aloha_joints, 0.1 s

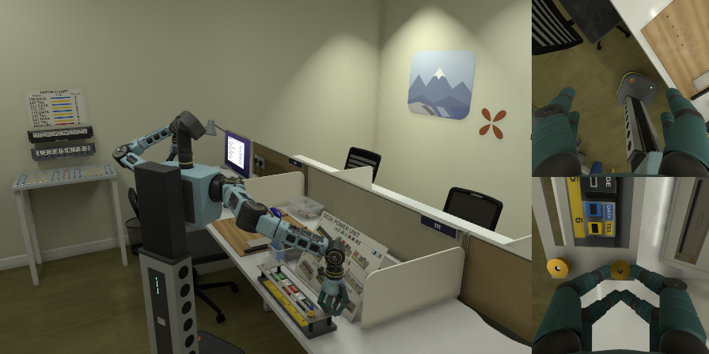R joints 89 133 -111 67 100 -71 -40, -12 -732 838, 1 0 -100, 89 -46 0, 19, tips 18 -17 131, 19 18 131, -19 7 127, -19 -5 127. L joints 151 83 -114 126 -62 115 -22, 308 321 1127, 0 1 -100, 34 -94 -1, 112, tips 19 66 131, 19 -66 131, -19 -66 131, -19 66 131. Torso joints 673. Base. Camera -1106 -1226 1672, 79 55 -28, 57 -82 -2
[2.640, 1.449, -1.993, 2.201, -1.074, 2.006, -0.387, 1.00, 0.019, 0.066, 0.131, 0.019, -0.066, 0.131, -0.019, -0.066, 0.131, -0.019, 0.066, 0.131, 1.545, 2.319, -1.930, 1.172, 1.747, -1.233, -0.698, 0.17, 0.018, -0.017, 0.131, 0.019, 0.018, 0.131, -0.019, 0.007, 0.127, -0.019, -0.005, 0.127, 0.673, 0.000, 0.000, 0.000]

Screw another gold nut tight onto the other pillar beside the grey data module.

[2.639, 1.448, -1.994, 2.200, -1.075, 2.005, -0.388, 1.00, 0.019, 0.066, 0.131, 0.019, -0.066, 0.131, -0.019, -0.066, 0.131, -0.019, 0.066, 0.131, 1.504, 2.362, -1.933, 1.234, 1.767, -1.201, -0.002, 0.04, 0.018, -0.005, 0.126, 0.019, 0.001, 0.124, -0.019, 0.001, 0.124, -0.019, 0.001, 0.124, 0.673, 0.000, 0.000, 0.001]
